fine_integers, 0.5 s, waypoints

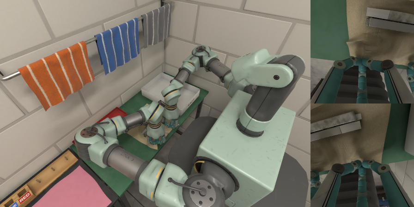R 355 -130 852, -5 1 -100, -67 -74 3, 2, tips 0 -10 147, 8 4 147, -7 4 147. L 352 3 850, -5 -1 -100, 63 -78 -2, 0, tips 0 8 143, 6 -3 143, -4 -2 143. Base. Camera 49 362 1625, 45 -53 -72, -78 -62 -3
35482,-12975,85157,29198,-11256,-819,181,0,-1036,14662,764,391,14665,-676,386,14685,35196,327,84977,-29540,-10438,740,0,0,753,14318,628,-305,14335,-357,-172,14273,0,0,0

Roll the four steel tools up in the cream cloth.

35099,-12820,85186,29340,-10845,-710,8084,0,-5100,14685,4371,2542,14660,-4417,2543,14675,35247,631,85144,-30054,-10588,1146,3298,0,-1580,12610,-2398,1383,11433,2549,1495,11373,-10,-14,0
